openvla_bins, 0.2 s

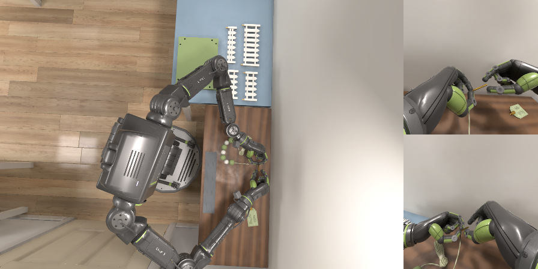R 268 176 1108, 13 -71 70, 96 -8 -27, 5, tips 15 33 124, 16 61 125, 6 44 74, -10 40 66, -22 39 59. L 277 148 1152, 20 90 40, -97 13 20, 0, tips 18 -38 105, 19 -51 107, 7 -45 63, -10 -43 56, -22 -42 50. Base. Camera 1263, 0 -11 -99

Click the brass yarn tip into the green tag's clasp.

126 151 125 126 122 127 12 128 128 128 128 128 128 128 128 128 128 128 128 128 128 129 125 135 135 147 124 124 0 128 128 128 128 128 128 128 128 128 128 128 128 128 128 128 128 128 128
